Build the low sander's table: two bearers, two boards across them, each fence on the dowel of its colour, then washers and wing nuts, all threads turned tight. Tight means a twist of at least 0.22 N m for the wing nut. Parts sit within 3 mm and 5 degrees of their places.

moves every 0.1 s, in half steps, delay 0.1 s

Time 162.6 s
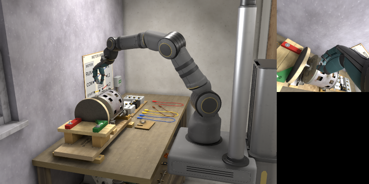C515 R446572568502600500416501555009t512530604i518552604m503550606e530524507

R403568444498460501500t501515495i500493498m500492496
R411586456498458501500t501517494i500491497m501492496e441552520
R417602466498456501500
R424608471498454501500i499491497
R427610474498454501500
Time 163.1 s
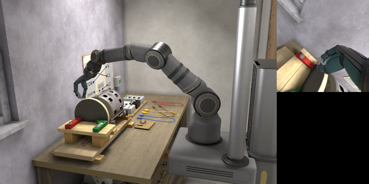C515 R426590557502600500403502526008t513530604i518552604m504550605e517536512

R431606476498456501500
R442590479498464501500
R456568486500472503500
R475540493
R490516498501492502500
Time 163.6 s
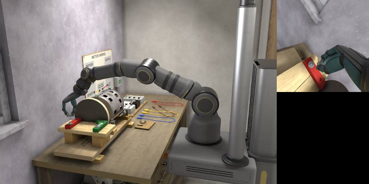C515 R414608553502600500400502500008t513530604i518552604m504550605e509552520

R498504501500498500500
hold
hold
hold
R502504496501500502500
R502510493504500502500
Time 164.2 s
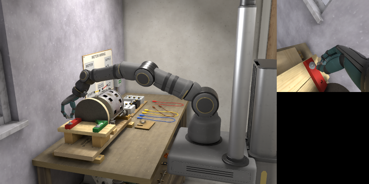C515 R414609553502600500400502499008t513530604i518552604m504550605e508552520

R502514487507500502500
R504514489507500502500
R503512492
R502508496
R500508500
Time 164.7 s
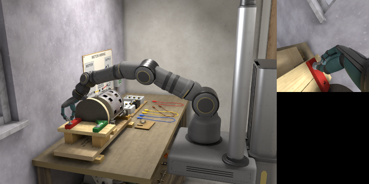C515 R414612551500600504400500499008t513530604i518552604m504550605e509550518

R501508502
R501510502
R501510502
Rt500511496i499495498m500493497
hold
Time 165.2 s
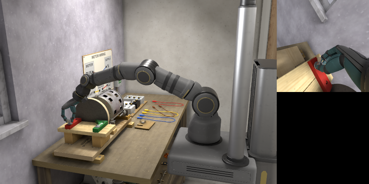C515 R414614551500600504400500499008t513530604i518551604m504550605e509550518

Rt501513495i499495498
Rt501516494i500493498m501493497
Rt501517493i500492497m501492496
R500502503500502500500
R498500501500512500500
R498500501500522500500i499493498
R498500501500532500500
R498500501500536500500
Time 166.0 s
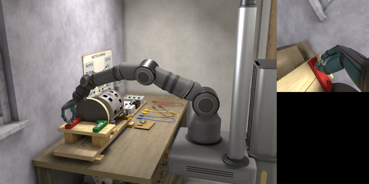C515 R414614551501600504400500507008t513529604i518551604m504549605e508550515

R498500501500536500500
R498500501502536499500
R498500501502536499500
R498500501501532502500t501513495i499495498m500494497
R498500501501522502500t500505499i500498499m500498499
